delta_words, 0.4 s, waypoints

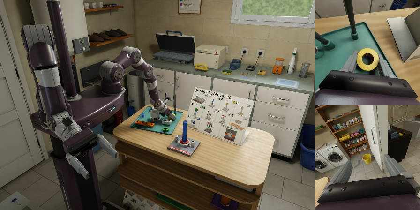R -180 469 538, 73 31 -61, -66 10 -74, 94. L 99 885 1536, 55 75 37, 56 0 -83, 55. Base. Camera 1746, -1 45 89, 100 1 0

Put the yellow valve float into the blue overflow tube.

R right 0 tipaway 0 L right 6 up 90 near 22 cw 2 close 10 B500500500
